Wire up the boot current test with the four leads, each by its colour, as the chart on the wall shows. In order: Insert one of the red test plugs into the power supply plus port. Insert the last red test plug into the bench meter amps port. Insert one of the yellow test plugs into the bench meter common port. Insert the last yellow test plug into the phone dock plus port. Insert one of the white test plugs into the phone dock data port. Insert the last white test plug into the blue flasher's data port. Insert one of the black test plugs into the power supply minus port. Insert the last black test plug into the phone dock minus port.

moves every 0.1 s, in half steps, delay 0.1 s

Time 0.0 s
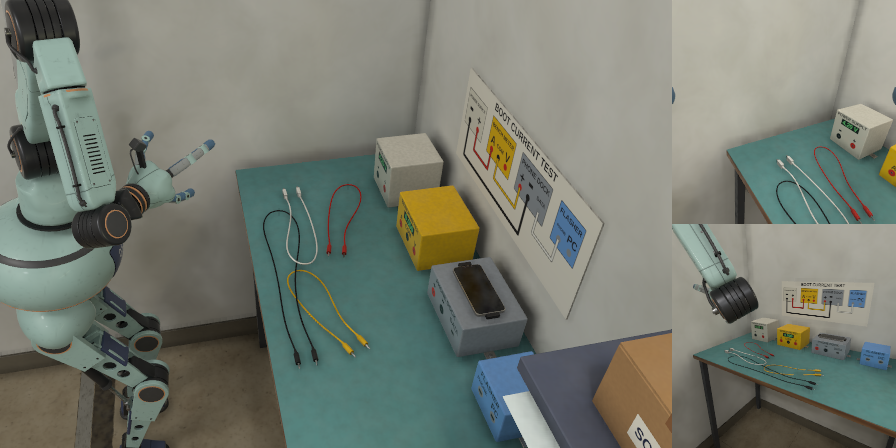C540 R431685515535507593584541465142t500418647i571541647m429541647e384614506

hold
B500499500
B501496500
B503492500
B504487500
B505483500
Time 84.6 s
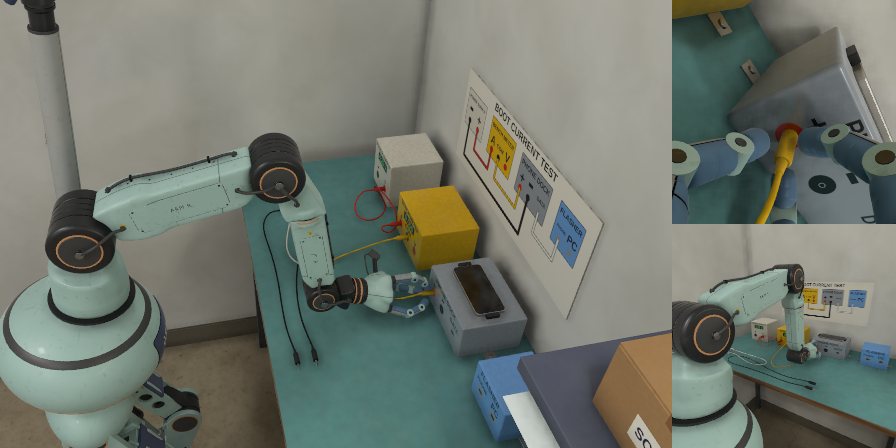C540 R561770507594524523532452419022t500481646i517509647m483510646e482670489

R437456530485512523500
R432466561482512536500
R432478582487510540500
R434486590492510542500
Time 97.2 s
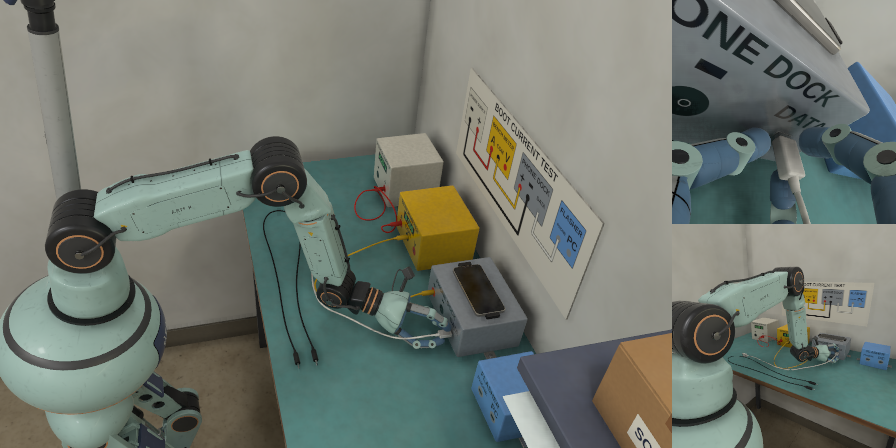C540 R570770479593524474481474406024t500481647i517510646m482510646e482673490

R478500487521502501500
R483500488531494504500m501500500
R490500489543488510500
R493500490549484513500m501499500
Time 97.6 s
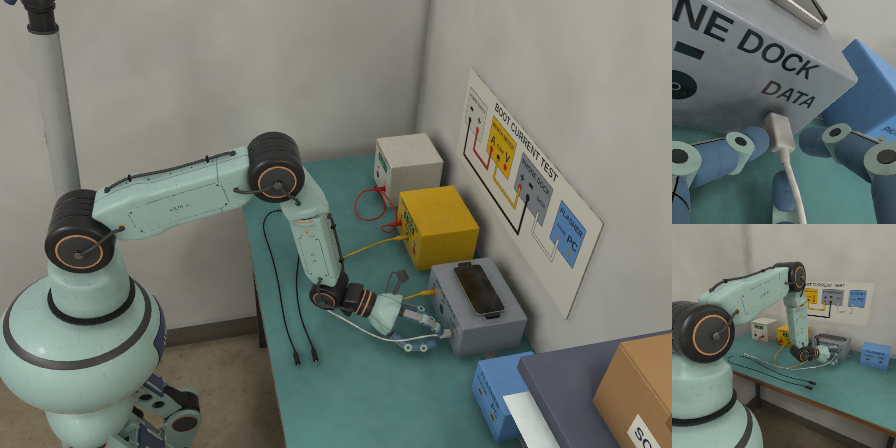C540 R566770477593530479481490402025t500480647i517510646m482512646e482668486

R498500492552480514500
R501500493552480514500
R499502494548480514500m501499500
R499500494537484510500
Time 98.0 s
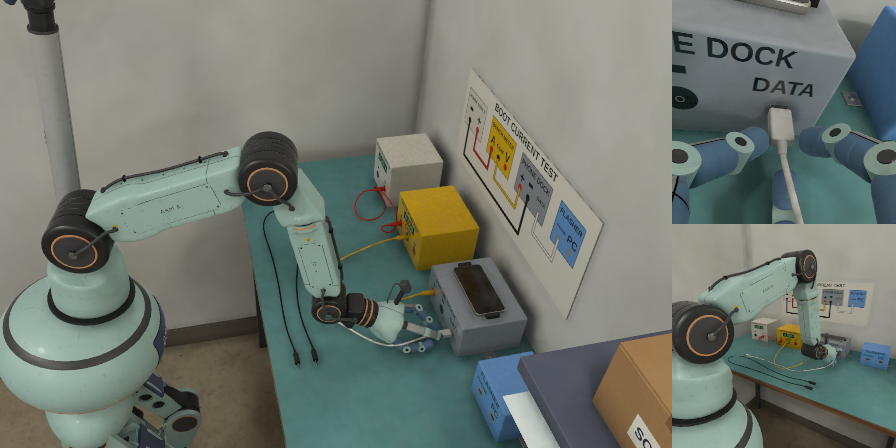C540 R565771476590543505493527404024t500480647i517510646m483511646e481661474

R500500496523490506500m501499500
R499500498511494504500
R500500500
hold
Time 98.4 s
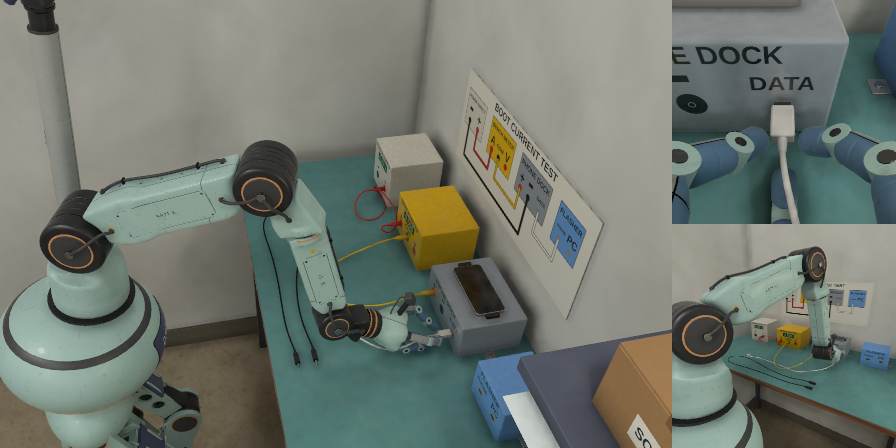C540 R564771476587545521498544410023t500480647i517510646m484510646e480661467

hold
hold
Rt500506499i496498500m504497500
R498500501
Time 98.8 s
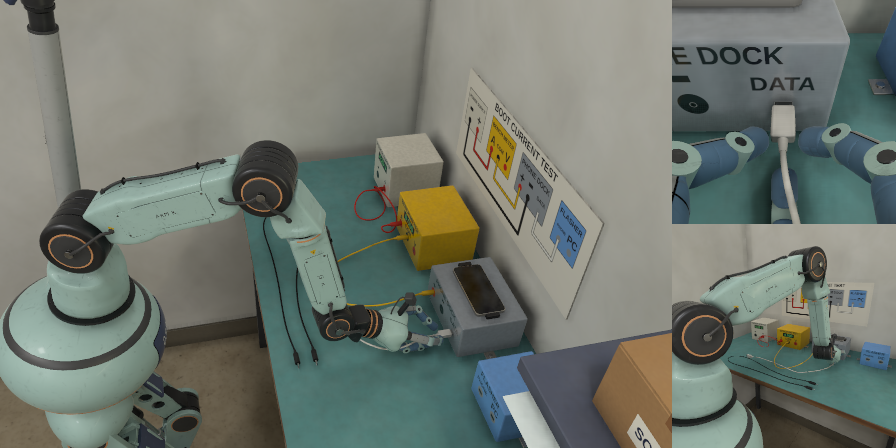C540 R564771476587545521499544410023t500480647i517510646m484510646e480661467

Rt500505500i496498500
Rt500504500i496498500m504498500
Rt500504500i496498500m504498500
Ri496498500
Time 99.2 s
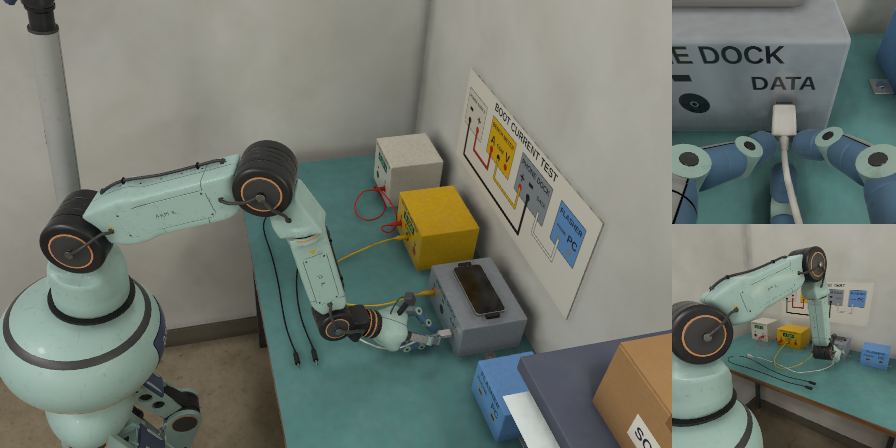C540 R564771476587545521499544410012t500487647i513507647m488507646e480661467

R503500501t500503499i496497498m504498498
R507500501t500507497i491494495m508495496
R513500503t500510496i488492493m510494494
R518498504
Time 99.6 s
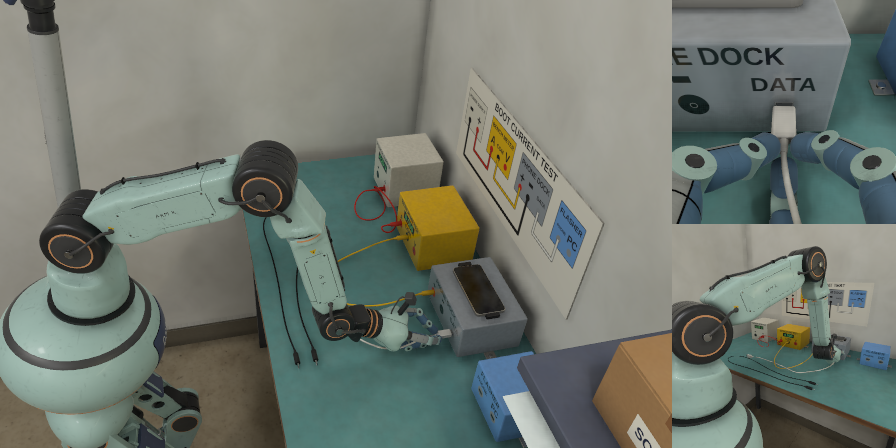C540 R565771476586546521499544410006t500489647i510508647m493504645e480661467

R522498504t500509496
R525500505
R522500504
R524500503
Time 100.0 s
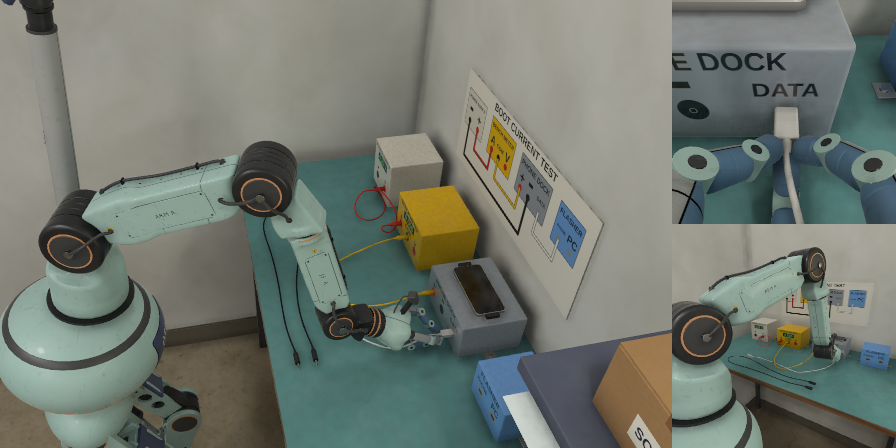C540 R566771477586546521499544410004t500491646i509510647m496505644e481661468

hold
hold
R516498501
R508498498t500506498i492490495m504495498
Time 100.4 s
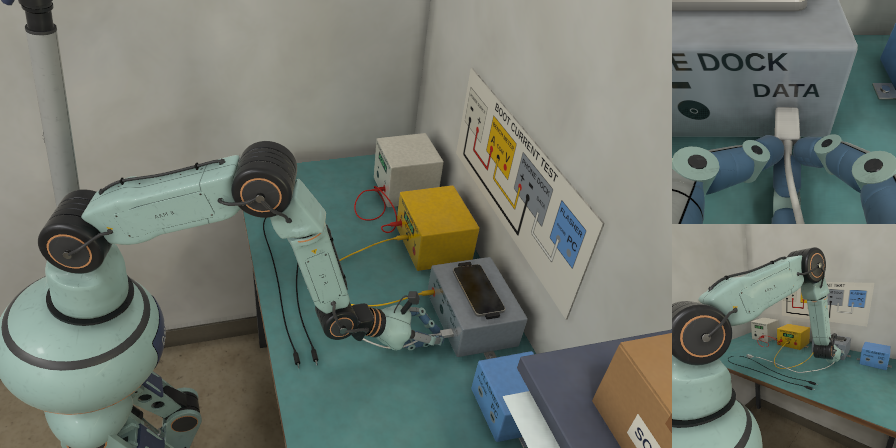C540 R566771477586546521499544410004t500491645i509511647m495505644e481662468

R504500498t500505498i493490495m503496498
R499500498t500505498m502497499
R499500498i494492496
hold
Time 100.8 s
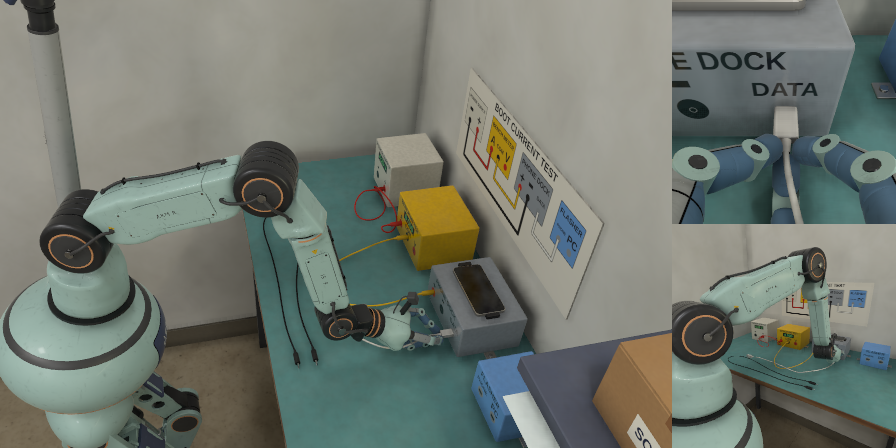C540 R566771476587545521499544410004t500490647i509510647m495504644e481661467

Rt500504498i496494497m500499500
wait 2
Rt500501499i499496498m497501501
R502498499t500495500i504498499m492503502
Rt500492500i507500500m489505502
Rt500491500i507501500m491505501
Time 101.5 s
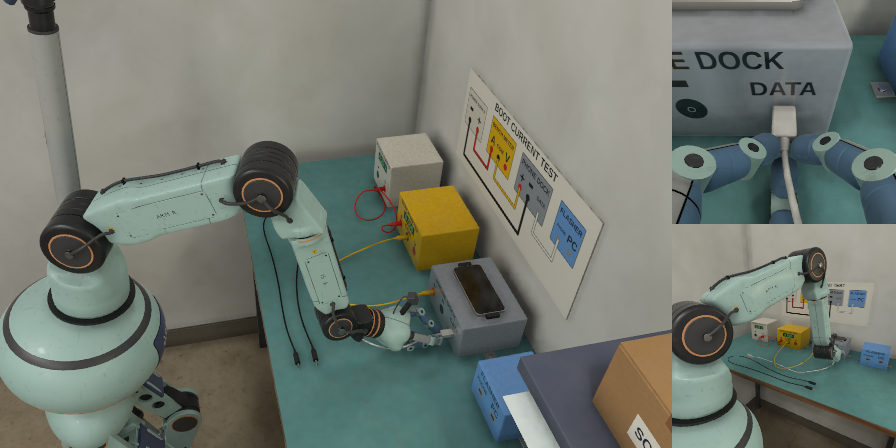C540 R566771476587545521499544410009t500487646i511508646m490506646e481661467

hold
Rt500498500m496503500
hold
hold
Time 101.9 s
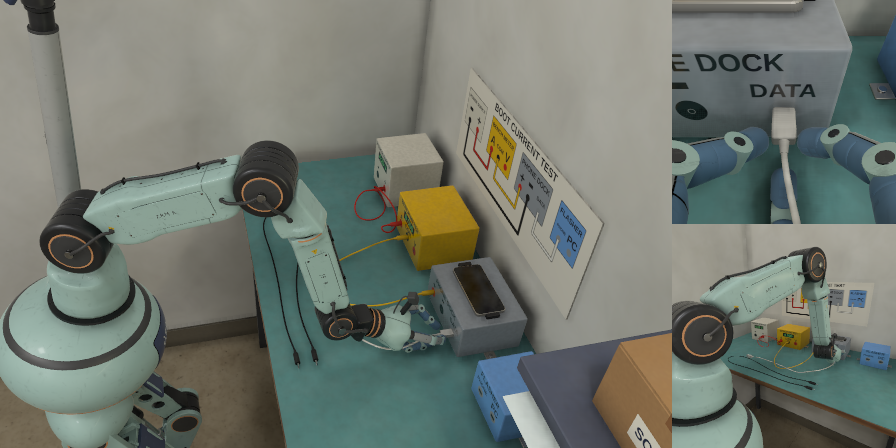C540 R566771476587545521499544410023t500480646i517509647m483510646e480661467

Rm499501501
Rm500500501
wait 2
R488496504m501499499
R477490507
R466476522495500503500
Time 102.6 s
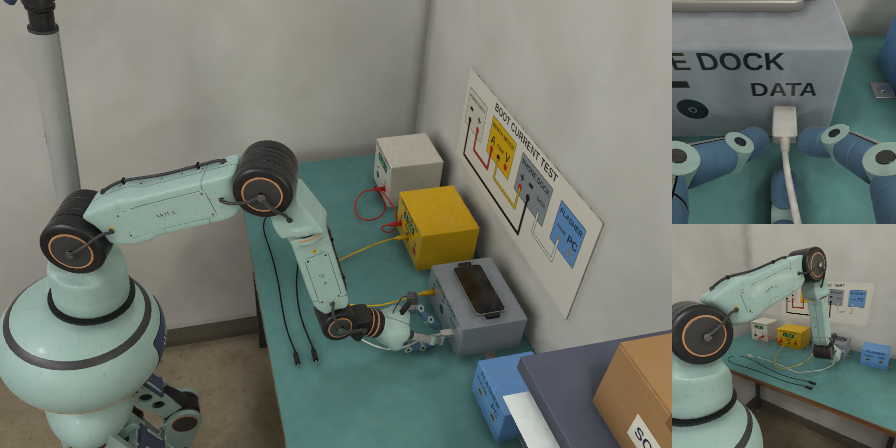C540 R565770476587545521499544410024t500480647i517510647m482511647e480661468

R457462535488500506500m501500500
R454450546474500515500
R451448554463500524500
R446462566462494531500
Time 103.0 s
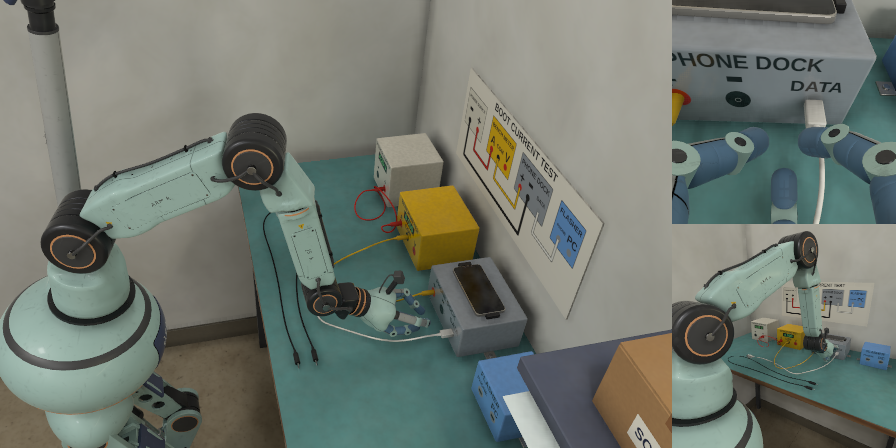C540 R556763483584552516496534406023t500480647i517510647m483510646e474648474

R441482577467488537500
R437494584478484540500
R437500584490482541500
R439502583499478541500
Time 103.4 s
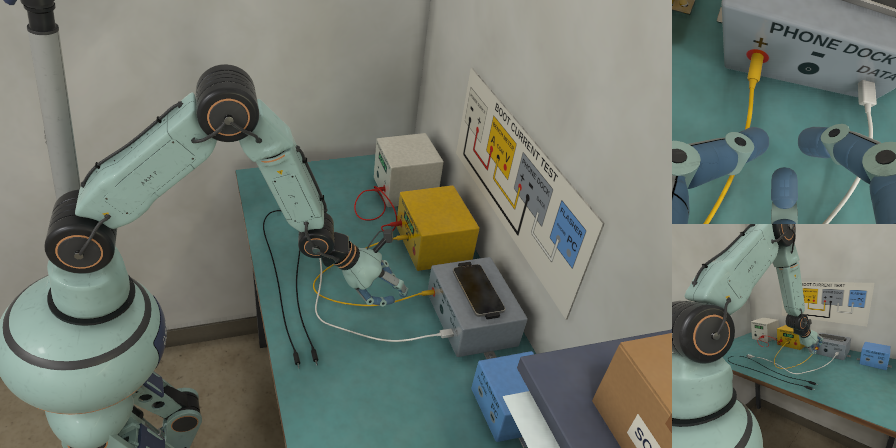C540 R543758498567574506499510401023t500480647i517510647m483510646e462634486

R441502582503476541500
R441502582503476541500
R442504581506476542500
R442504585510474542500
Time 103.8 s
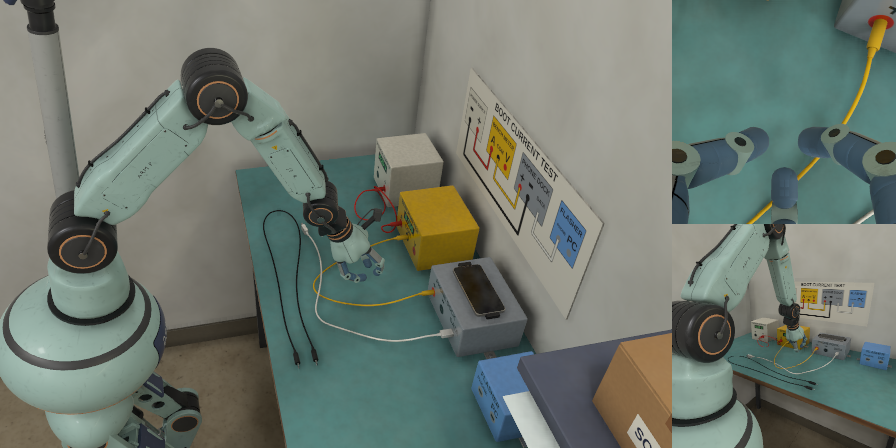C540 R528759516541590515512511401023t500480647i517510647m483510646e457630491

R443506583516472541500
R443508578527472540500
R446510575535474538500
R448512569543476536500
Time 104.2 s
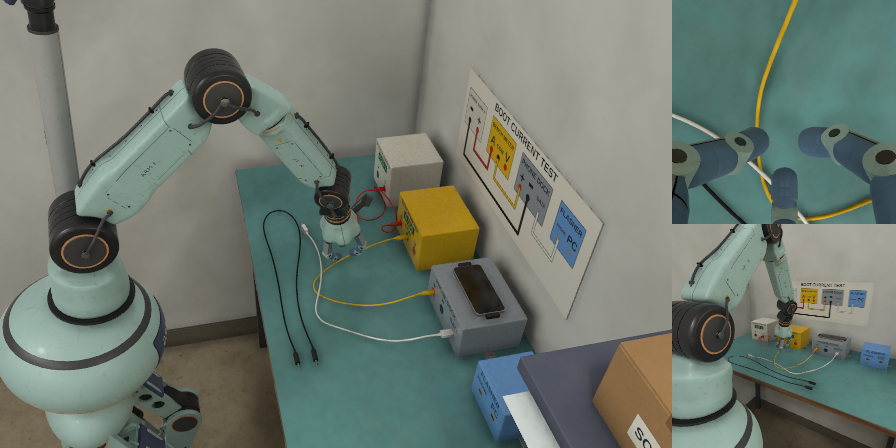C540 R514761534508595531526528407023t500480647i517510647m483510646e459633495

R450512566546480533500
R455514561550484528500
R457518558553486525500
R467524546548492520500
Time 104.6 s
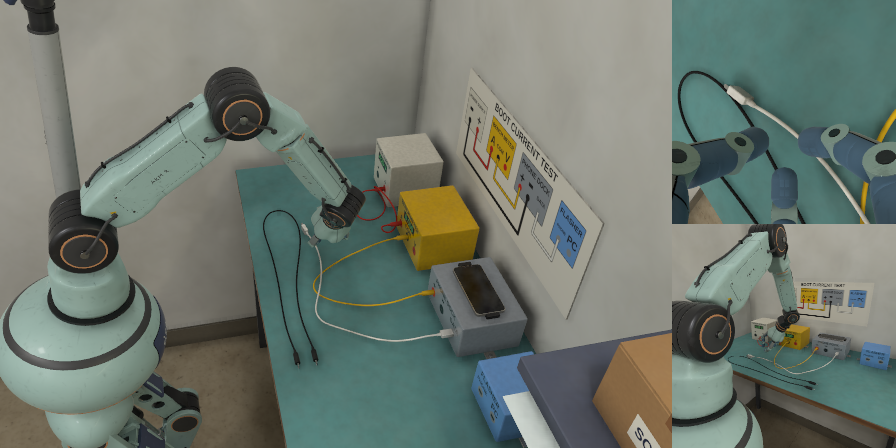C540 R501763550479578559528562427023t500480647i517509647m483510646e467643496

R476530532539498516500
R486532516525500510500
R496528505512500505500
R499518498
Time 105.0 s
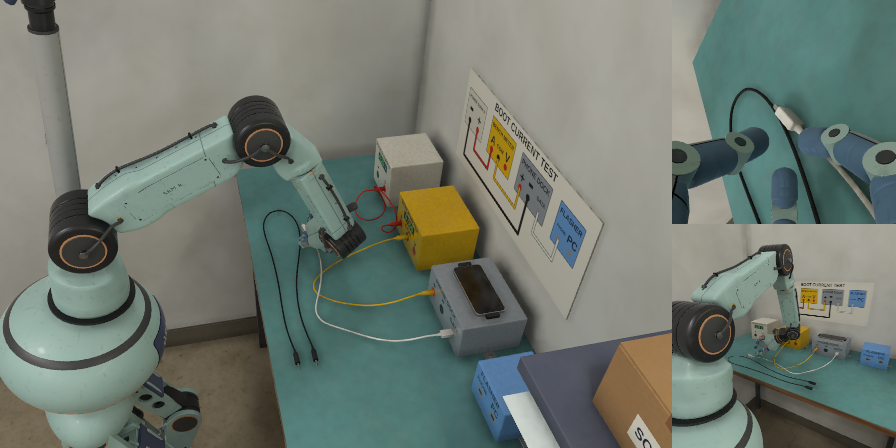C540 R495768558468556577522583449023t500480647i517509647m483510646e475657496

hold
hold
hold
R498504510
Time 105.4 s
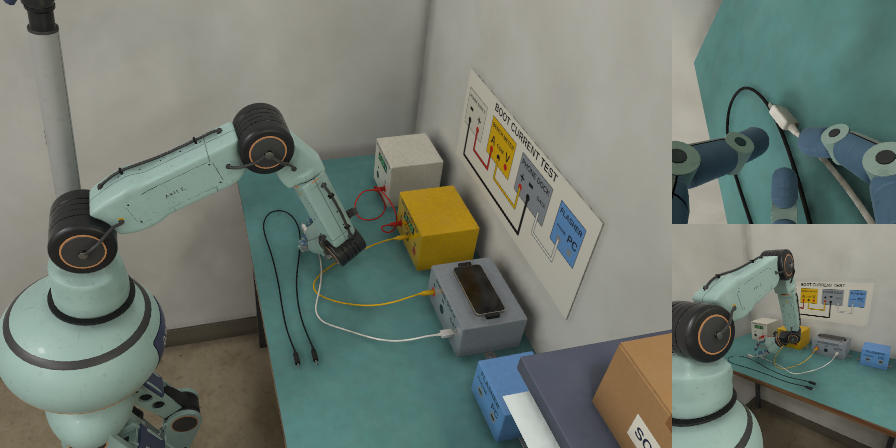C540 R495770558468554578521584450023t500480647i517509647m483510646e476660496

R493506522500498500500
R489512535500496500500
R484516544500496500500
R485518537
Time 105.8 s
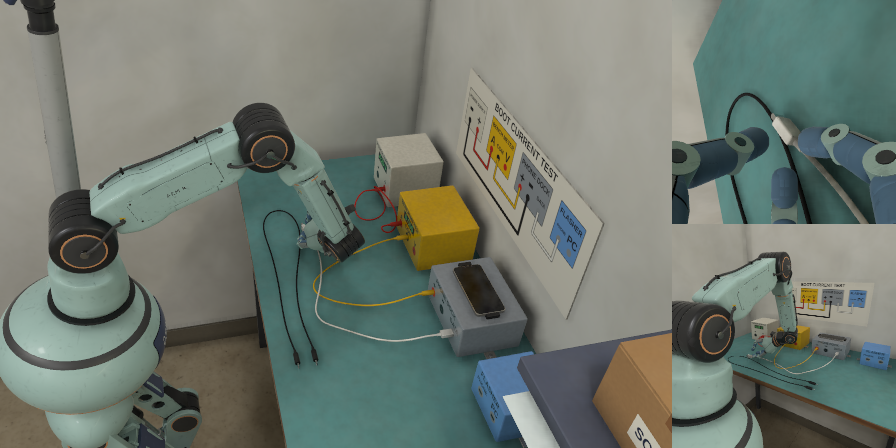C540 R493772564466554577522584450023t500480647i517509647m483510646e476661499

R490518525500498500500
R494518514
R497514508
hold
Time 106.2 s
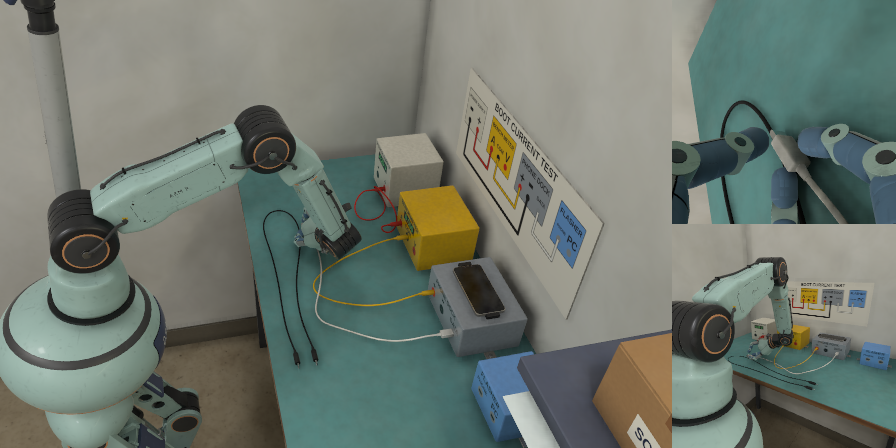C540 R491776568465554576522584451023t500480647i517509647m483509646e476665504

R499504503
hold
R499502503m499503501
Rt500505500i496498500m503500501
R499504503
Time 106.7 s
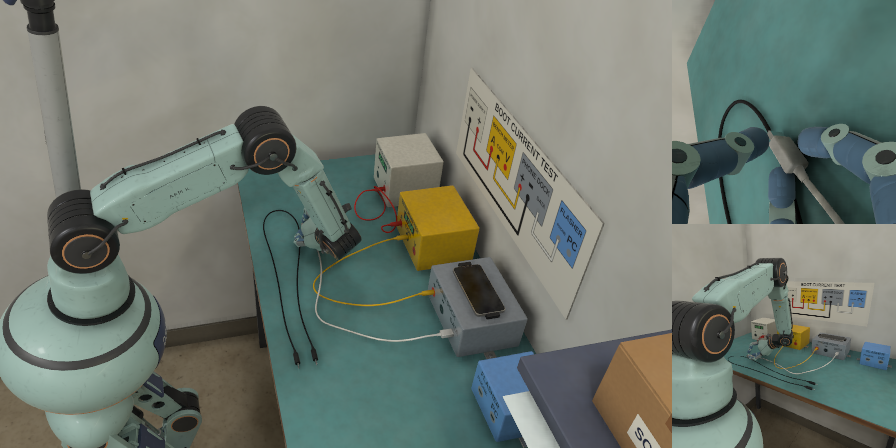C540 R491776569465554576522584450022t500480647i517509647m484508646e476665504

R499506503t500505500i496498500m504499501
R499506503t500505500i495498500m505499500
R501506502t500505500i496498500m505500500
Rt500505500i495497500m506500500
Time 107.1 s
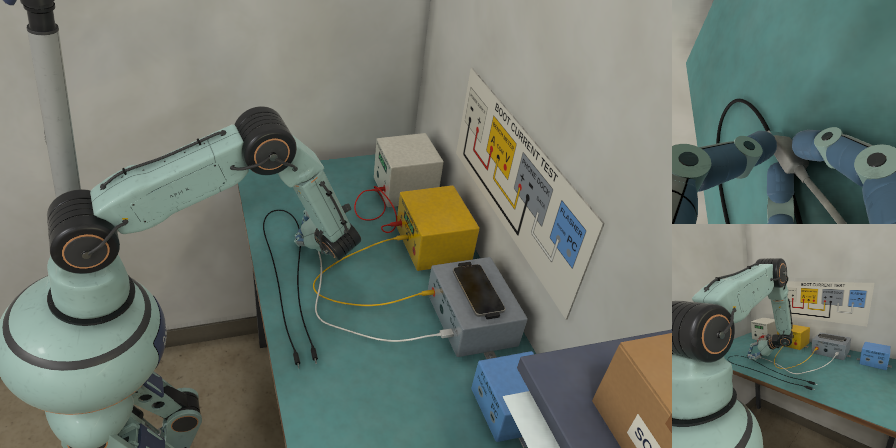C540 R491777569465554576522584450012t500486647i512507647m486505647e476666504

Rt500501500i499500500m502502500
Rt500505498i494497497m508499497
Rt500506497i492496496m509498496
hold
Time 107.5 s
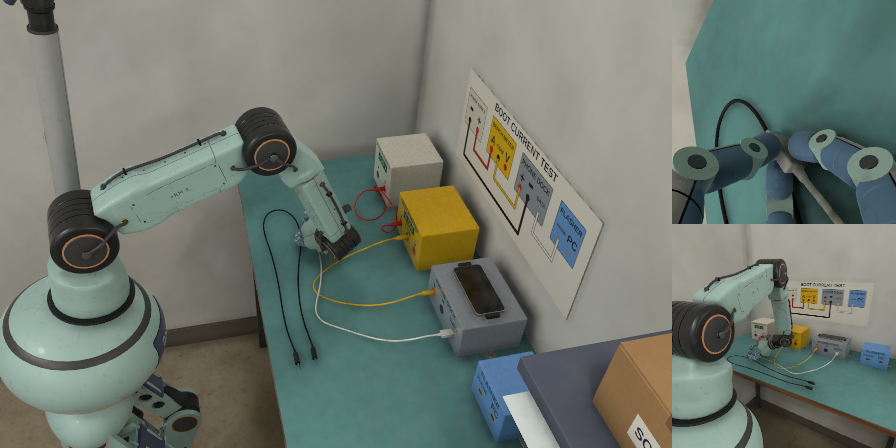C540 R491777569465554576522584451008t500489647i510506647m487504647e476666504

hold
R498490501t500509496i489494494m513496494
R499474498498500496500t500513493i483491490m519493490
R504454491491500491500t500514492i481489488m520492488
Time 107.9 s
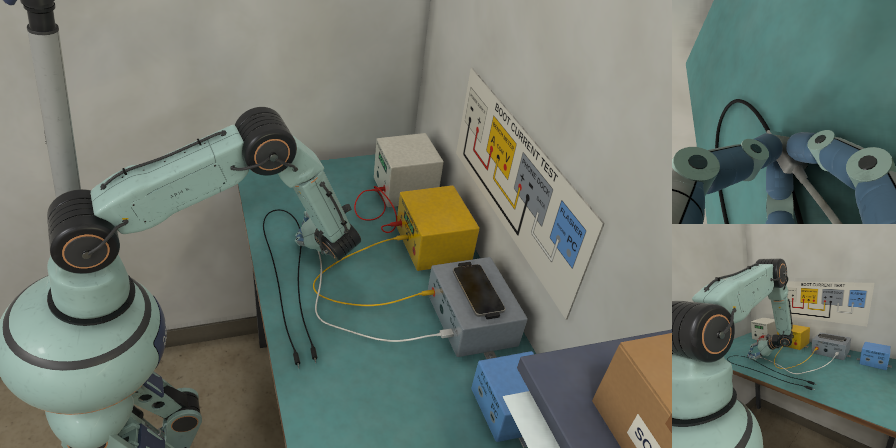C540 R491776569465554576522584451006t500491646i510505647m488504647e476666504

R510444479481502485500
R520454461474506484500
R527470443471510483500
R534480435471512483500
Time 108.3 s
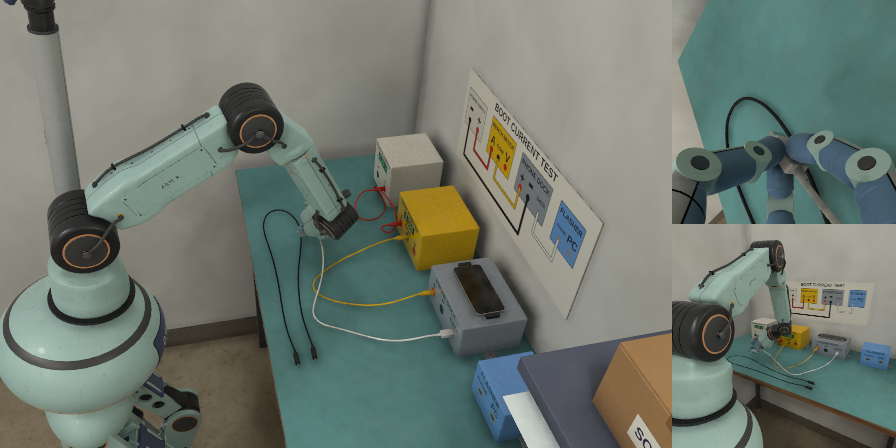C540 R494766564473566570529575440004t500492646i509505647m489503647e470651501

R535484433470514481500
R535488433470516481500
R536490430470516481500
R536492430472516481500
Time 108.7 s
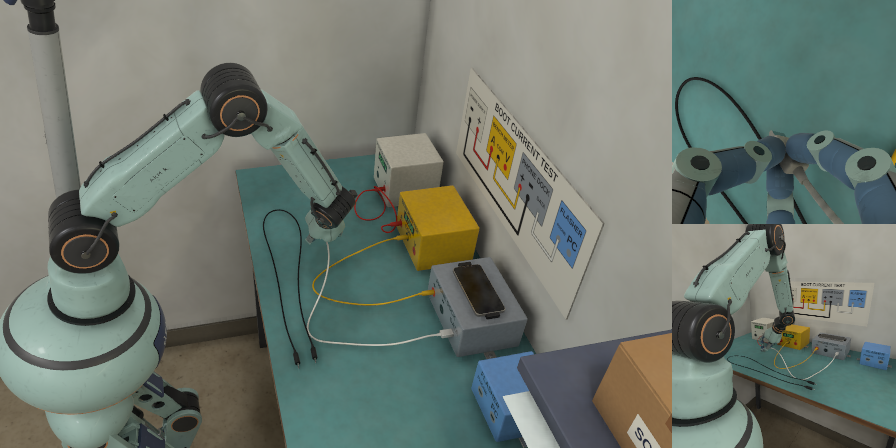C540 R502763549490583555530556423004t500492646i509505647m489503647e463639496

R535494428473516478500
R537496427473516478500
R538496425476518479500
R539496422477518476500
